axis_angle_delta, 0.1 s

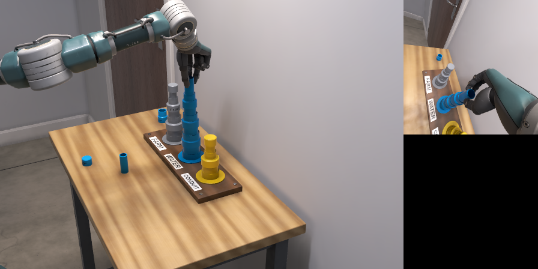R 464 -615 257, -1 1 -100, 96 26 -1, 18, tips 15 30 124, 24 63 125, 6 62 125, -10 43 56, -22 42 51. Base. Camera -598 -1414 796, 72 51 -47, 58 -82 -1

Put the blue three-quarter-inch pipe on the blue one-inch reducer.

position: 0.1 0.0 -0.7; gripper: 0.3; thumb: 0.0 1.4 -0.4; index: -0.1 -0.7 -0.2; middle: 0.0 -0.7 -0.3; ring: 0.0 0.0 0.0; little: 0.0 0.0 0.0
base: 0.0 0.0 0.0
